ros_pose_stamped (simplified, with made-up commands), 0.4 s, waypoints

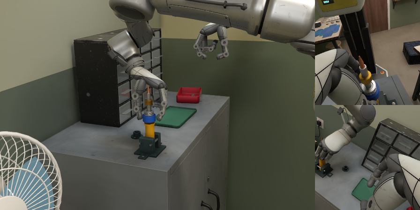R 493 -96 1138, -9 22 -97, 93 37 0, 16, tips 16 28 122, 18 74 124, 7 47 80, -11 43 71. L 553 169 1011, -14 37 -92, 94 34 -1, 26, tips 14 -22 134, 17 -80 135, 7 -47 78, -11 -43 70. Base. Camera -66 1000 1364, 55 -78 -30, -82 -57 -2
right_pose: {position: {x: 0.4929, y: -0.0961, z: 1.1383}, orientation: {x: -0.557, y: -0.822, z: -0.068, w: 0.101}}
right_gripper: {position: 0.0162}
right_thumb: {thumb_x: 0.0159, thumb_y: 0.0279, thumb_z: 0.1224}
right_index: {index_x: 0.0178, index_y: 0.0738, index_z: 0.1236}
right_middle: {middle_x: 0.0071, middle_y: 0.0468, middle_z: 0.0804}
right_ring: {ring_x: -0.0107, ring_y: 0.0435, ring_z: 0.0711}
left_pose: {position: {x: 0.5528, y: 0.1687, z: 1.0110}, orientation: {x: -0.563, y: -0.802, z: -0.112, w: 0.165}}
left_gripper: {position: 0.0257}
left_thumb: {thumb_x: 0.0138, thumb_y: -0.0216, thumb_z: 0.1344}
left_index: {index_x: 0.0166, index_y: -0.0796, index_z: 0.1353}
left_middle: {middle_x: 0.0069, middle_y: -0.0473, middle_z: 0.0780}
left_ring: {ring_x: -0.0106, ring_y: -0.0432, ring_z: 0.0700}
base: {forward: 0.0000, left: 0.0000, turn_left: 0.000}

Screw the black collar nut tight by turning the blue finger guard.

right_pose: {position: {x: 0.4927, y: -0.0955, z: 1.1385}, orientation: {x: -0.557, y: -0.822, z: -0.068, w: 0.101}}
right_thumb: {thumb_x: 0.0157, thumb_y: 0.0279, thumb_z: 0.1223}
right_index: {index_x: 0.0174, index_y: 0.0730, index_z: 0.1236}
right_middle: {middle_x: 0.0071, middle_y: 0.0468, middle_z: 0.0797}
right_ring: {ring_x: -0.0107, ring_y: 0.0435, ring_z: 0.0712}
left_pose: {position: {x: 0.5551, y: 0.1710, z: 1.0108}, orientation: {x: -0.134, y: -0.970, z: -0.024, w: 0.200}}
left_thumb: {thumb_x: 0.0140, thumb_y: -0.0216, thumb_z: 0.1344}
left_index: {index_x: 0.0166, index_y: -0.0792, index_z: 0.1353}
left_middle: {middle_x: 0.0069, middle_y: -0.0473, middle_z: 0.0800}
left_ring: {ring_x: -0.0106, ring_y: -0.0432, ring_z: 0.0703}
